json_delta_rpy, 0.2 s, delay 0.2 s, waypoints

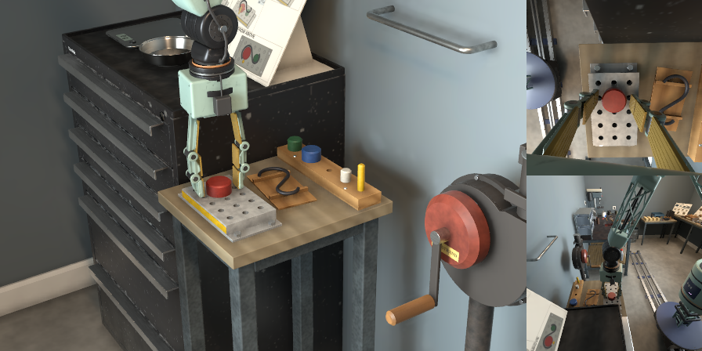R 745 31 24, 0 0 -100, 99 -15 0, 73. Camera -7 -1423 858, 45 77 -45, 85 -52 -3

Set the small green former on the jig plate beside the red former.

{"arm": {"position": {"x": -0.2, "y": -0.2, "z": 16.0}, "rotation": {"roll": 0.0, "pitch": -0.2, "yaw": -0.1}}}
